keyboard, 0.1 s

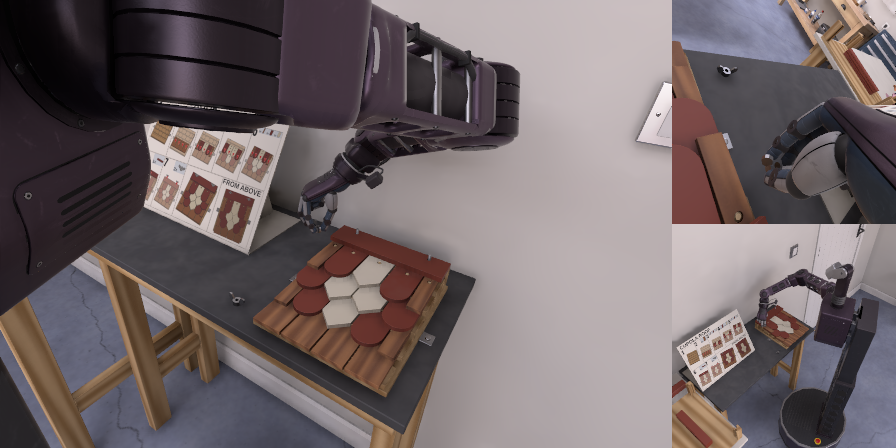R -12 375 639, 0 100 0, -100 0 -4, 6, tips 12 28 105, 21 46 106, 5 48 105, -9 36 47, -19 35 42. Base. Camera 475, 3 50 87, 100 -6 0

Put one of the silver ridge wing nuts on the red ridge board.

> d14 w7 e4 x6
